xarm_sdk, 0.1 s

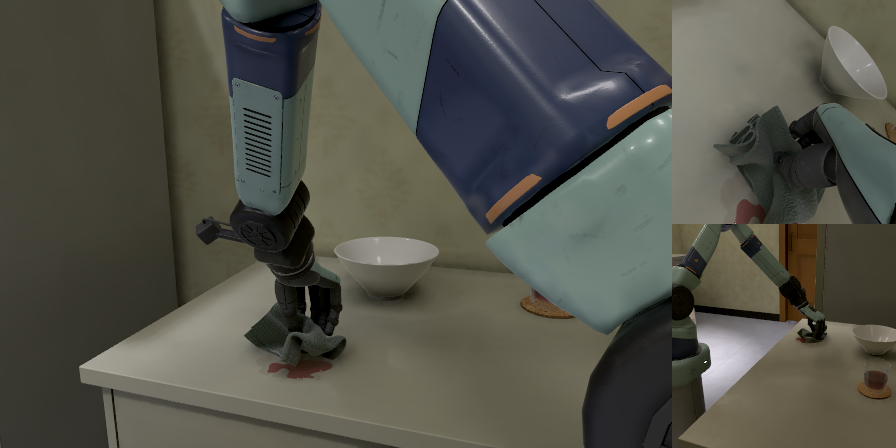R 439 388 772, 0 1 -100, 100 3 0, 0, tips 18 50 121, 22 64 128, 2 54 124, -12 50 122, -28 51 109. Camera -214 98 1096, 92 33 -22, 33 -94 -1
arm.set_servo_cartesian([439.0, 388.3, 771.8, 179.8, -0.4, 91.5])
arm.set_gripper_position(0)
arm.move_thumb(17.7, 49.5, 120.6)
arm.move_index(22.0, 63.8, 127.7)
arm.move_middle(2.1, 54.2, 124.3)
arm.move_ring(-12.3, 49.6, 122.0)
arm.move_little(-28.0, 51.2, 109.3)

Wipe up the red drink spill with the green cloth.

arm.set_servo_cartesian([397.8, 384.7, 766.8, 180.1, -0.1, 91.5])
arm.move_thumb(20.3, 78.1, 102.5)
arm.move_index(19.7, 31.4, 113.4)
arm.move_middle(4.2, 44.3, 119.7)
arm.move_ring(-12.3, 50.3, 121.9)
arm.move_little(-27.9, 52.0, 109.3)
